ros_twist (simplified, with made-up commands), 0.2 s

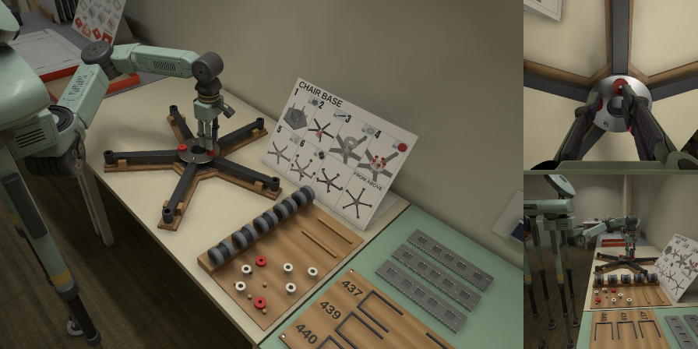R 644 -89 102, 0 0 -100, -96 -28 0, 36. Base. Camera 40 -884 828, 55 51 -66, 71 -70 6

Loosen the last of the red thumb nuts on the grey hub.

twist: {linear: {x: -0.013, y: -0.015, z: -0.001}, angular: {x: 0.02, y: -0.01, z: -1.76}}
gripper: {position: 0.036}
cmd_vel: {linear: {x: 0.000, y: 0.000}, angular: {z: 0.00}}
